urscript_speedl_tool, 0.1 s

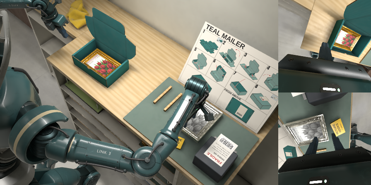R 178 1007 589, 0 100 0, -68 0 -73, 46. L -361 985 1041, 26 96 5, 83 -20 -51, 0. Base. Camera 1124, -1 81 58, 100 1 0

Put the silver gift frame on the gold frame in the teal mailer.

speedl(in_tool([0.019, -0.010, 0.163, 0.00, 0.00, 0.00]), a=5) # right
rq_move(149) # right
speedl(in_tool([0.000, 0.000, 0.000, 0.00, 0.00, 0.00]), a=5) # left
rq_move(255) # left
set_base([0.000, 0.000, 0.00])
